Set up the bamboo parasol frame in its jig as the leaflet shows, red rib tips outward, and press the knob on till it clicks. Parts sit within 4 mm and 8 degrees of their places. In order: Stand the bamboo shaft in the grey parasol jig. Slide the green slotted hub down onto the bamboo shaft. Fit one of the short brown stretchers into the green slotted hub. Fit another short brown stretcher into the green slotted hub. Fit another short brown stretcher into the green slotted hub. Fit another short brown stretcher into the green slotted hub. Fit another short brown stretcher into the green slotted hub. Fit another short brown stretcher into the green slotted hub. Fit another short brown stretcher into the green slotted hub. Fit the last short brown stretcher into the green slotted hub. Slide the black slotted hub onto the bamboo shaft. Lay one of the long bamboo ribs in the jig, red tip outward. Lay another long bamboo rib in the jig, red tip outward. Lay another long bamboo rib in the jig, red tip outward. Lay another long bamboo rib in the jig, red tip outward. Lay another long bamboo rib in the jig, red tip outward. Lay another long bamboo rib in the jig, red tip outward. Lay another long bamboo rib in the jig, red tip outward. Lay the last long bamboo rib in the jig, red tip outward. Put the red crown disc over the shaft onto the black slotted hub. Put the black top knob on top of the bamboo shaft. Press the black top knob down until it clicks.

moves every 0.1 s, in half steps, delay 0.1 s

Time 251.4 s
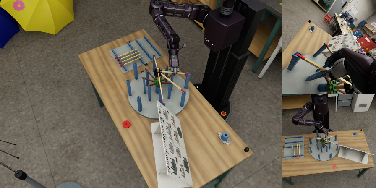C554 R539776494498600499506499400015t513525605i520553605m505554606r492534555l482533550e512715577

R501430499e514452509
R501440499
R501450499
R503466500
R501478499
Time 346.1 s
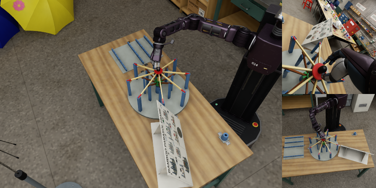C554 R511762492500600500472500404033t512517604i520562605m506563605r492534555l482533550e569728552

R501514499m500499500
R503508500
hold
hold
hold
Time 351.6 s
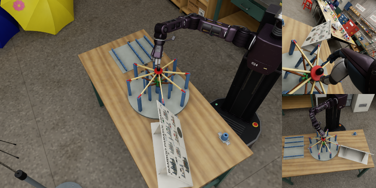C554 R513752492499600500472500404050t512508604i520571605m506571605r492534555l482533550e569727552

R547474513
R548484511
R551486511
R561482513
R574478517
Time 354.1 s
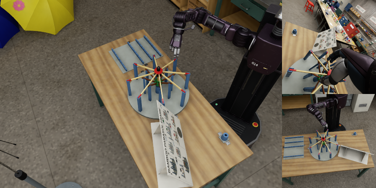C554 R540742499500600500472500404052t512507604i520571605m506572605r492534555l482533550e581728567

hold
hold
hold
hold
hold
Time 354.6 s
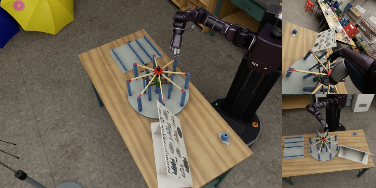C554 R540742499500600500472500404052t512507604i520571605m506572605r492534555l482533550e581728567

hold
hold
hold
hold
hold
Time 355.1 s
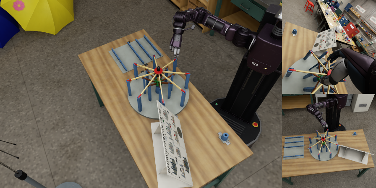C554 R540742499500600500472500404052t512507604i520571605m506572605r492534555l482533550e581728567

done
